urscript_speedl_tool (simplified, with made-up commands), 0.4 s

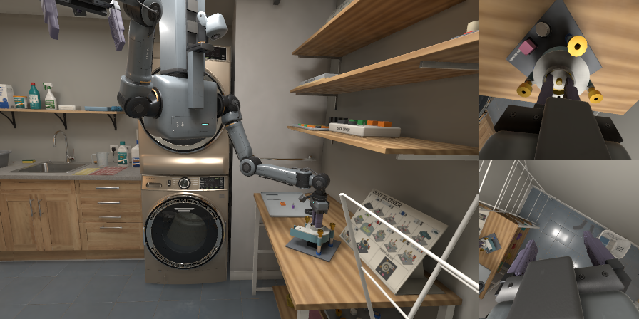R -280 -130 488, 30 90 -31, -72 0 -69, 94. L 376 508 1075, 0 100 0, 8 0 -100, 24. Base. Camera 1515, 1 19 98, 100 -3 0

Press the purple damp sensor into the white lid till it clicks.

right: speedl(in_tool([0.000, 0.000, 0.000, 0.00, 0.00, 0.00]), a=5)
right: rq_move(0)
left: speedl(in_tool([0.007, -0.135, -0.091, 0.19, 0.11, 0.00]), a=5)
left: rq_move(189)
set_base([0.000, 0.000, 0.000])
